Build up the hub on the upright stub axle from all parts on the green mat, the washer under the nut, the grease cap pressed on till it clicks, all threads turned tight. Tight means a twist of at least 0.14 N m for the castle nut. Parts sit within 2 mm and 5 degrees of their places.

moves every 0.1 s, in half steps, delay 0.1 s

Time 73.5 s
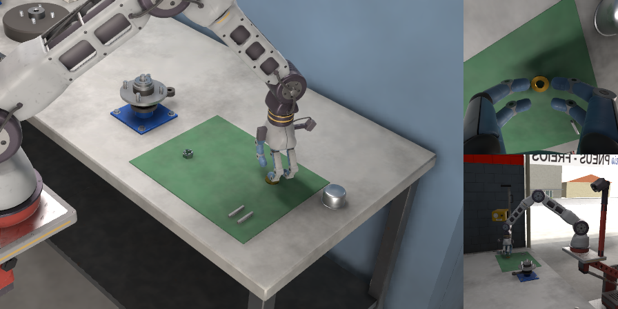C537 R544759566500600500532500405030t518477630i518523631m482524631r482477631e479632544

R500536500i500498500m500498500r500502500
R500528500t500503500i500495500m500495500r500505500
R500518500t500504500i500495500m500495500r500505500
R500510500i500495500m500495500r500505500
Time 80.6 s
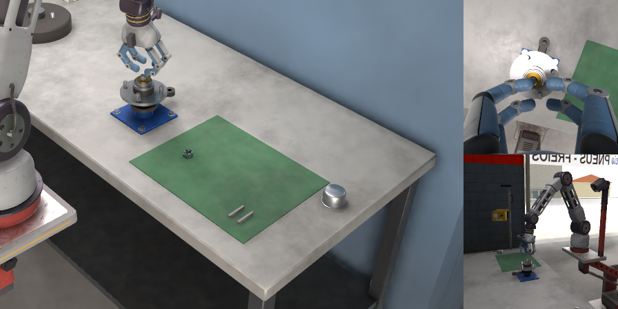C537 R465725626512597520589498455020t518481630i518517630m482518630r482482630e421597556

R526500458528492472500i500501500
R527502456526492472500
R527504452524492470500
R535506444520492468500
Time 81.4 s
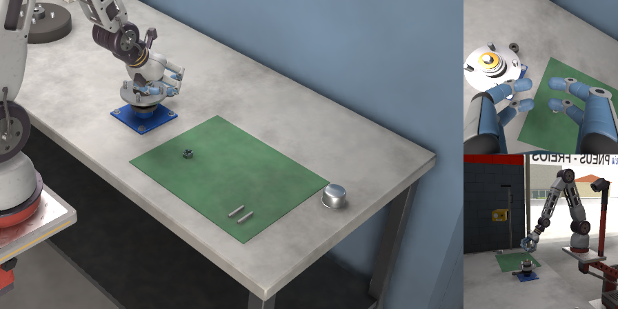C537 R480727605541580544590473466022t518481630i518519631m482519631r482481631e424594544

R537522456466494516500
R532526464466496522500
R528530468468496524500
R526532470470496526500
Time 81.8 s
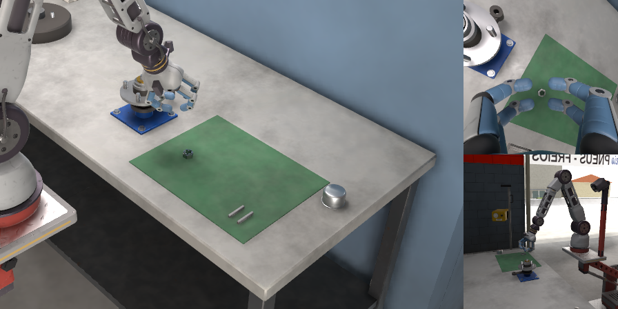C537 R486733595529592525594477476022t518481630i518519631m482519631r482481631e431597546

R524538474472494528500
R520546478474496528500
R516556482476496528500
R512558488482496520500
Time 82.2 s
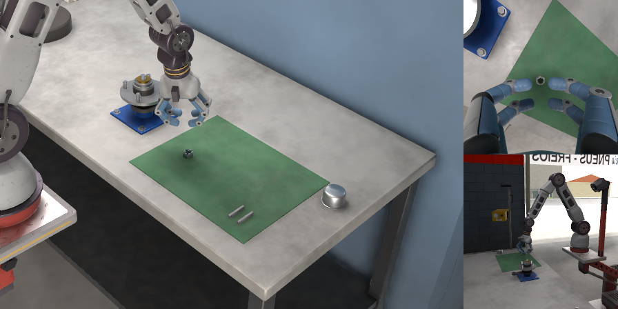C537 R490742589509599508598492482022t518481630i518519631m482519631r482481631e443604552

R508556494488498514500
R502542496
R502528500498500502500
hold
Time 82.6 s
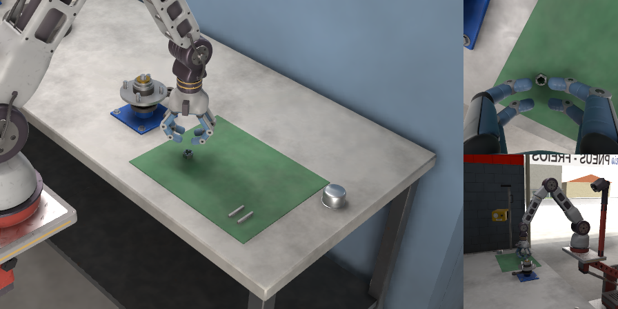C537 R492752588500600500599500484022t518481630i518519631m482519631r482481631e450611557

R500504500
hold
R500500500
hold
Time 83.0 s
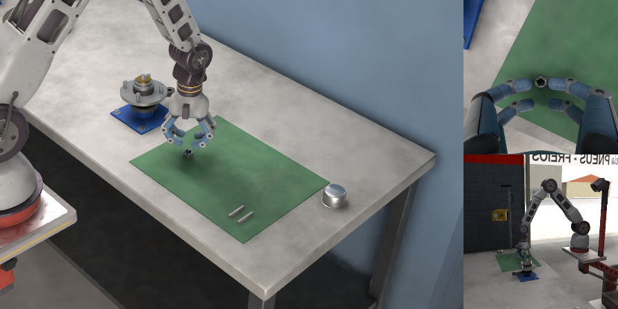C537 R492753588500600500599500484022t518481630i518519631m482519631r482481631e451611557

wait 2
R500520502
R500538502500498500500
R500548502
R500540500500498500500t500502500i500498500m500498500r500502500
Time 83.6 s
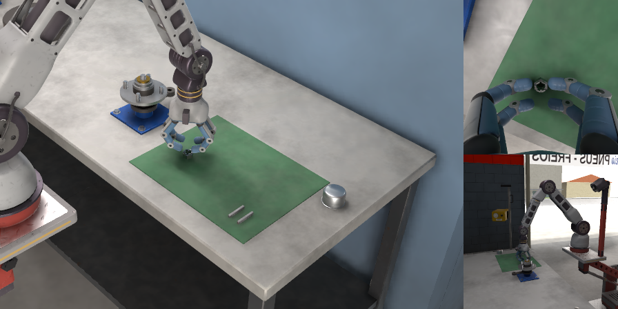C537 R492759588500600500599500485022t518481630i518519631m482519631r482481631e454615560

R500534500t500505500i500495500m500495500r500505500
R500522500t500505500m500495500r500505500
Rt500504500i500495500m500495500r500505500
Rt500503500i500495500m500495500r500505500
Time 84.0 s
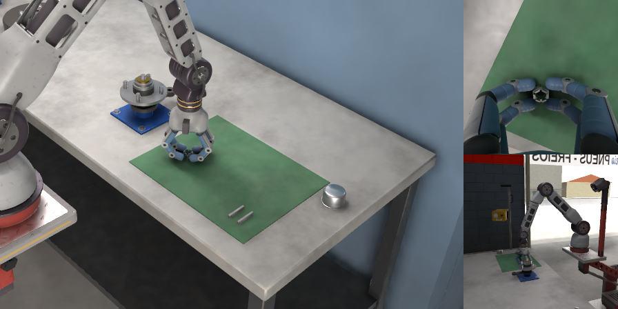C537 R492764588500600500599500485012t518486630i518514631m482514631r482486631e457618562

R500500500t500503500i500495500m500495500r500505500
Rt500503500i500495500m500495500r500505500
Rt500504500i500495500m500495500r500505500
Rt500504500i500495500m500495500r500505500
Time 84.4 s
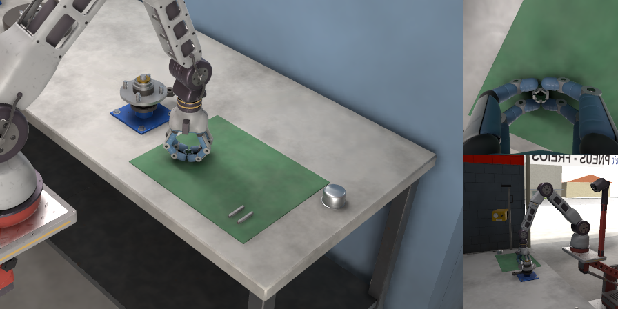C537 R492764588500600500599500485002t518490630i518508631m482508631r482492631e457618562

Rt500504500i500496500
Rt500504500
Rt500501499i500497498m500496497r500504497
Rt500502497i500493495m500492495r500508495
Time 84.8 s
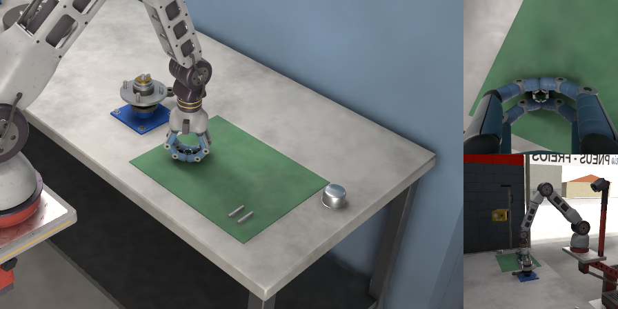C537 R492764588500600500599500485000t518494631i518505631m482506631r482494631e457618562

Rt500504496i500490493m500490493r500511493
Rt500503498i500494496m500493496r500507496
Rt500504498m500492495r500508496
Ri500494497r500508495
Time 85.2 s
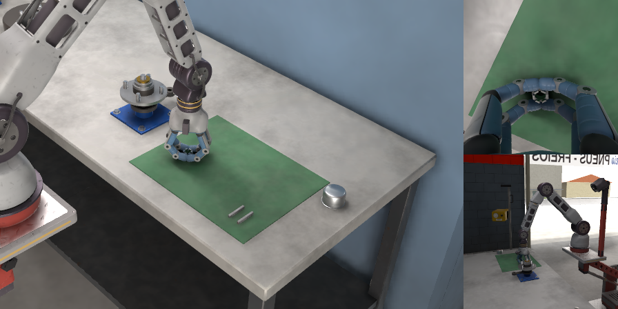C537 R492764588500600500599500485000t518493630i518504630m482506631r482495631e457618562

R500498500
R500488500m500491495
R500478500500498500500r500509495
R500466500500482500500
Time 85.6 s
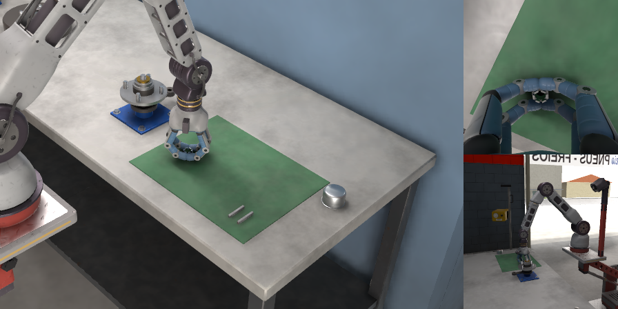C537 R492762588500600500599500486000t518493630i518504630m482506631r482495631e455617561

R500456502500464500500
R498440504500442500500
R496430506500424500500
R494428510500414500500t500505497r500509494
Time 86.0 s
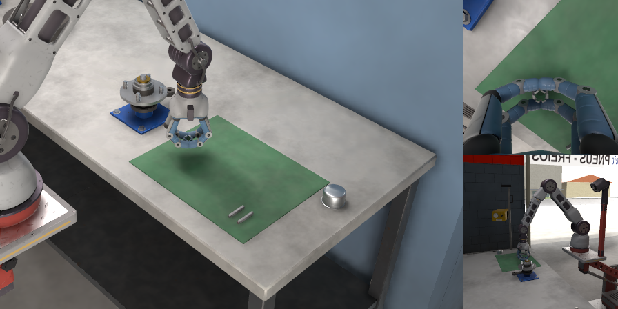C537 R491750589500600500597500524000t518493630i518504630m482506631r482495631e449610557

R492434514500412500500i500493496m500489493r500510493
R488442518500410502500t500506497i500492496r500512493
R486448520500410502500t500506496m500488493r500512492
R484454524500410500500i500491495r500512493
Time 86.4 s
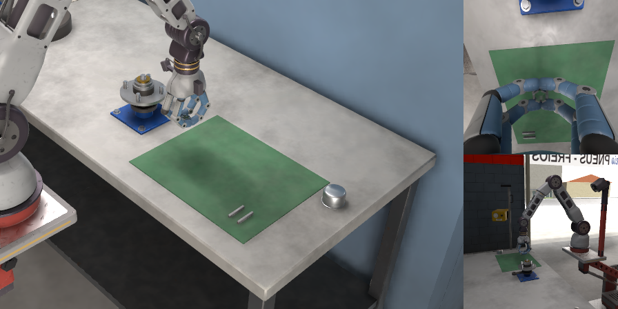C537 R489738592500600500563500578000t518493630i518504631m482506631r482495631e441604553

R480460526500410500500t500507496
R478466530500410500500
R478472532500410502500r500512492
R476476534500410502500m500487492
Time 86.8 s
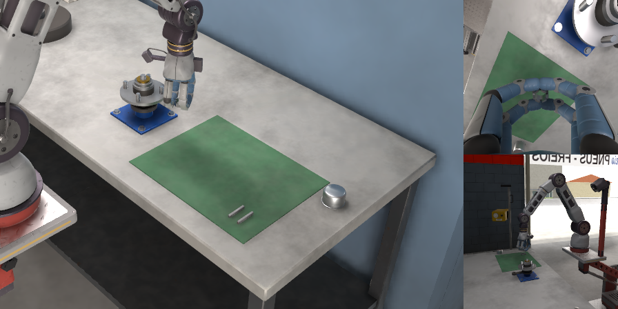C537 R484730598500600500503500600000t518493631i518504631m482506631r482495631e435601553

R474482536500410500500i500490494
R472486538500410500500
R472490540500410502500
R470494542500410502500
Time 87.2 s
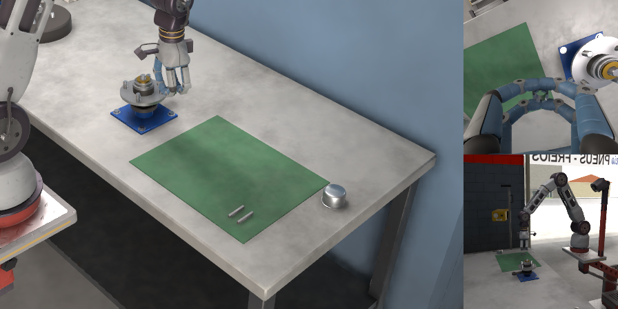C537 R479727606500600500442500581000t518493631i518504631m482506632r482495631e432601555

R469496544502410500500
R467500544502410500500
R467500544500410500500
R469500546500410500500
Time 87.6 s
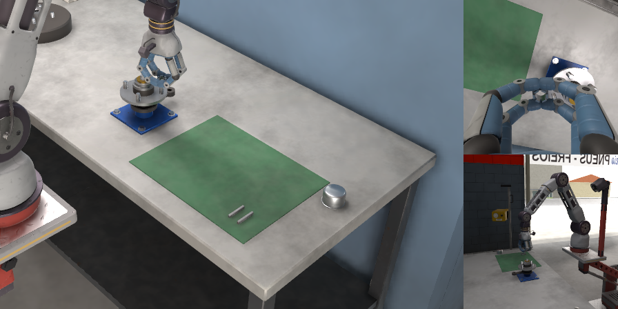C537 R473727614500600500407500537000t518493631i518504631m482506632r482495631e430601558

R469498546500410502500
R469502546500410502500
R467504546502410500500
R468506542502414500500
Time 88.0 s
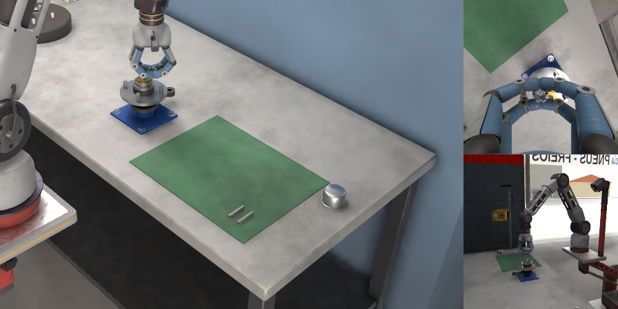C537 R466727624500600500404500473000t518493631i518504631m482506632r482495631e427603563

R470508540500422500500
R478516532500440500500
R484520520500458500500
R494514510502478502500t500506496i500492495m500489493r500511493
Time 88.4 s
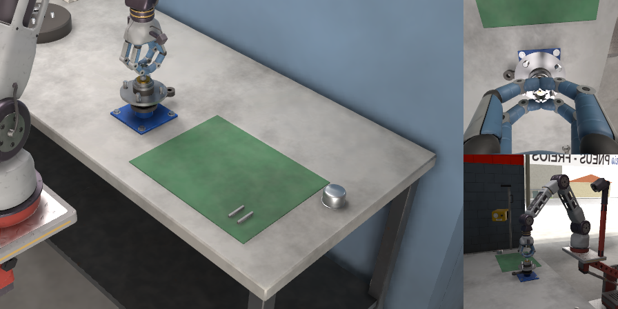C537 R461730632500600500431500428000t518493631i518504631m482506632r482495631e426606570

R498506504t500505496i500493496m500490494r500509494
R500500500500500500500
hold
R500500500
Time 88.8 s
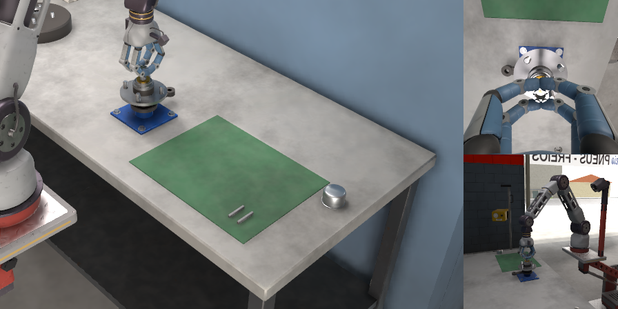C537 R460730632500600500433500426000t518493631i518504631m482506632r482495631e426606570

hold
R500508498
R500516498
R500518500
R500514500
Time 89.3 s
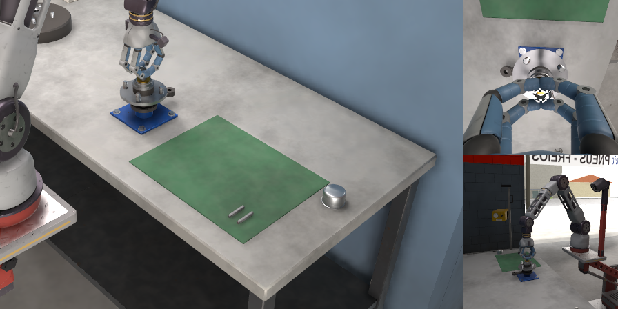C537 R460732632500600500433500426000t518493631i518504631m482506632r482495631e426607571

R500508500
Rr500510494
Rt500506496i500492495m500489493r500511493
Rt500507496i500491495m500488493r500512493
R500504502500508500500t500508495i500489494m500486491r500514491
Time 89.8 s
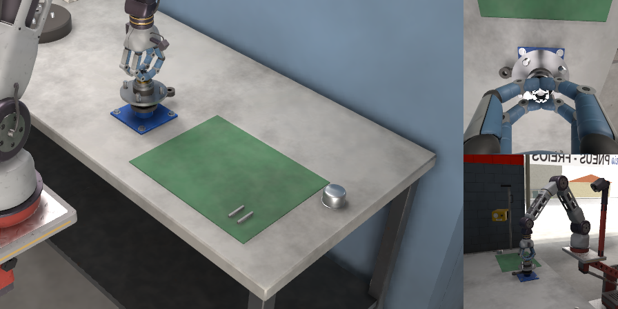C537 R461734632500600500433500426000t518493631i518504631m482506632r482495631e427607571

R500502502500546500500t500509494i500487492m500484489r500516489
R500500500500588500500m500483489
R500500500500612500500
R500500500500616500500t500510493i500485489
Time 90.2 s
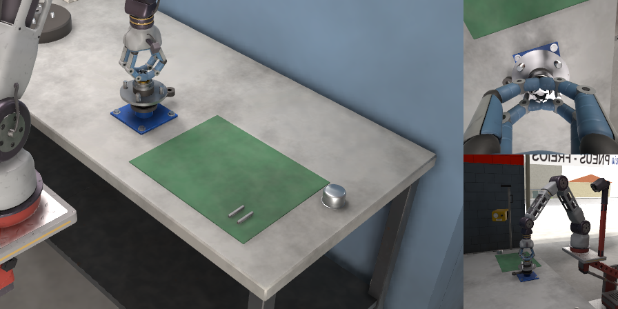C537 R461734632500600500405500469000t518493631i518504631m482504631r482496631e427607571

R500500502500616500500
R500500502500616500500
R500500502500616500500
R500500502500616500500
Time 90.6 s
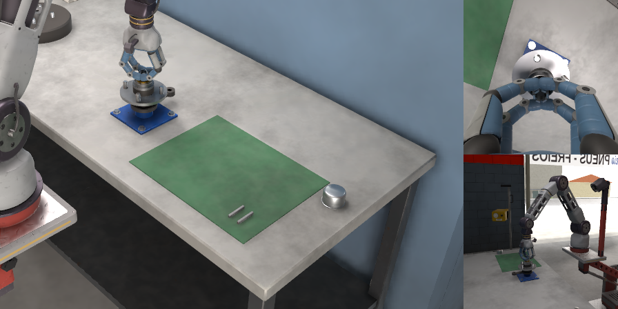C537 R461734632500600501413500549000t518493631i518504631m482504631r482496631e427607571

R500500502500616500500
R500500500500616500500
R500500500500616500500
R500500500500616500500
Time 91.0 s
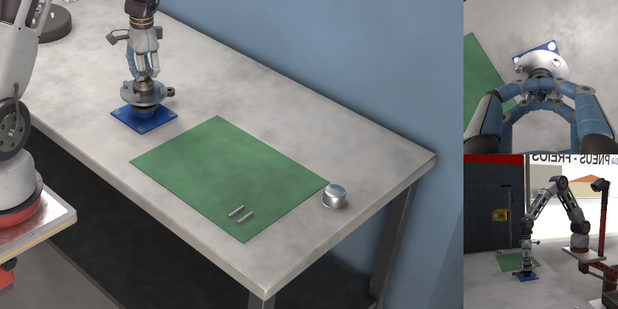C537 R461734632500600500468500595000t518493631i518504631m482504631r482496631e427607571

R500500502500616500500
R500500502500616500500
R500500500500616500500
R500500500500616500500
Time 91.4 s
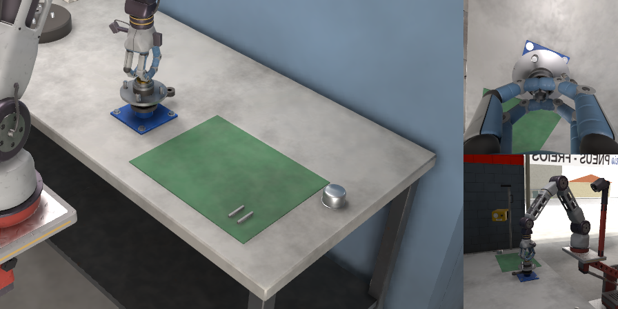C537 R461734632500600500557500582000t518493631i518504631m482504631r482496631e427607571

R500500500500616500500
R500500502500616500500
R500500502500616500500
R500500502500616498500
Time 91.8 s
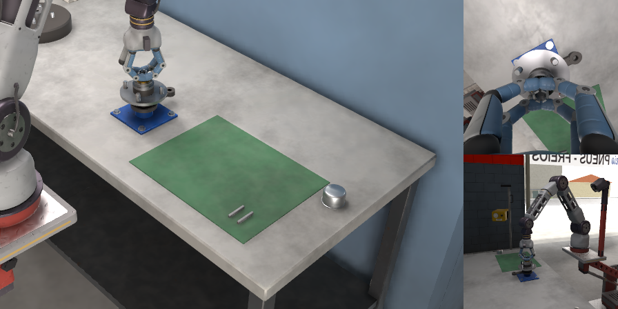C537 R461734632500600500599500513000t518493631i518504631m482504631r482496631e427607571

R500500500500616498500
R500500502500616500500
R500500502500618500500
R500500502498618500500
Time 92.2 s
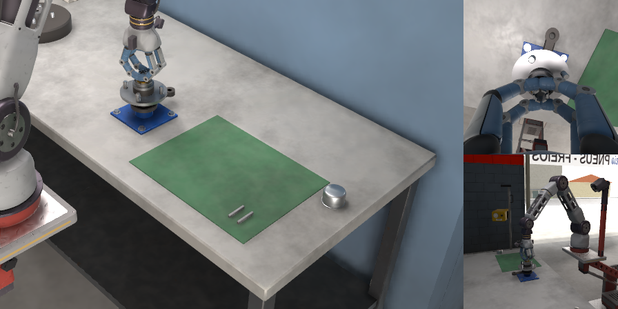C537 R461734632500600501576500435000t518493631i518504631m482504631r482496631e427607571

R500500502498616500500r500515489
R500500500500616498500t500508495i500490492m500489492r500510492
R500500500500616498500t500503498i500497497m500497497r500503497
R500500500500608500500t500498500i500503500m500502500r500497500
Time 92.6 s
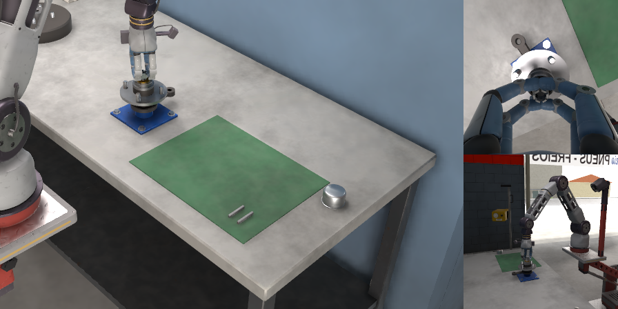C537 R461734632500600500502500400000t518494631i518504631m482504631r482496631e427607571

R500500500500570500500t500497500i500504500m500503500r500496500
Rt500497500i500504500m500504500r500495500
Rt500497500i500504500r500496500
Rt500496500i500505500m500504500r500496500
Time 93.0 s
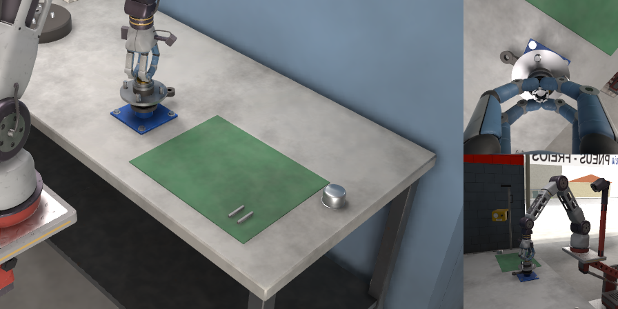C537 R461734632500600501472501404002t518490631i518508631m482508631r482492631e427607571

Rt500493500i500507500m500507500r500493500
Ri500507500m500507500r500493500
Rt500497500
Ri500502500
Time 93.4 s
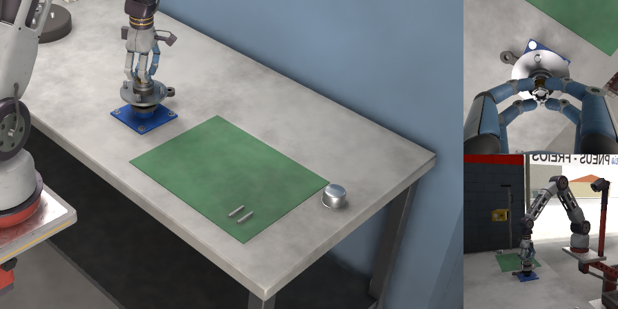C537 R461734632500600500472501404016t518484631i518515631m482515631r482485631e427607571

R500500500500476500500
R500500500500434500500
R500500500500400500500
R500500500500388500500
